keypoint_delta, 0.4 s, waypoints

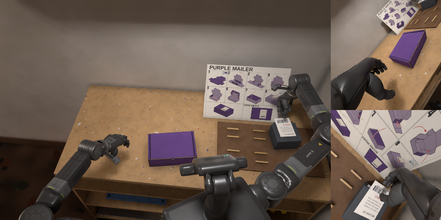R 540 1123 863, 2 85 -52, -3 52 85, 27, tips 15 26 124, 21 67 125, 4 68 125, -13 68 122, -28 70 109. L -250 1067 634, 5 100 8, -50 9 -86, 66, tips 15 -7 125, 21 -87 125, 4 -87 126, -12 -88 122, -27 -89 109. Base. Camera 1241, -4 77 63, 100 5 0

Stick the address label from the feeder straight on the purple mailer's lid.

R501516502500498497500503505t500499500i500500500m500500500l500500500 L500500500498501496502500504t500500500i500500500m500500500r500500500l500501500 B500500500
